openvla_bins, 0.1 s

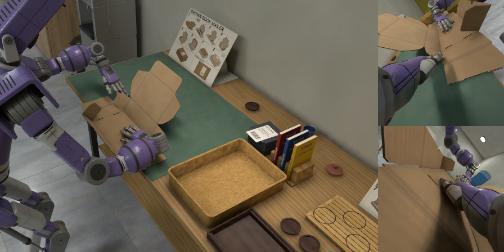R -222 99 1734, -14 49 86, -66 -69 29, 30, tips 56 104 73, 27 146 94, 4 153 101, -17 145 97. L -389 -160 1970, -5 79 61, -74 -44 51, 29, tips 55 -104 74, 26 -141 100, 4 -154 101, -17 -142 101. Base. Camera 1894, 4 -80 -60

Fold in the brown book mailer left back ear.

128 128 128 128 128 128 79 128 128 129 128 128 128 128 128 128 128 128 128 125 127 120 130 131 133 79 128 128 128 128 127 127 128 128 128 128 128 128 128 128 128
